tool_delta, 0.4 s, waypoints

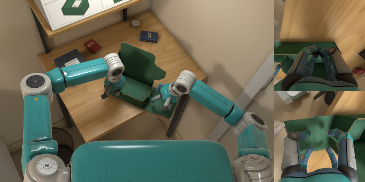R 177 1135 614, -31 94 14, -31 -24 92, 62, tips 0 -38 123, 38 0 124, 0 38 123, -38 0 123. L -26 1113 639, 3 100 6, -94 5 -33, 0, tips 0 6 122, 7 0 122, 0 -8 122, -7 0 122. Base. Camera 2031, 5 87 50, 100 -6 0

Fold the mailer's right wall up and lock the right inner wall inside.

R468468486479522500501t500500500i499500499m500501500r500500500 L501501511500500501499t500476482i468500471m500533471r533500470 B500500500
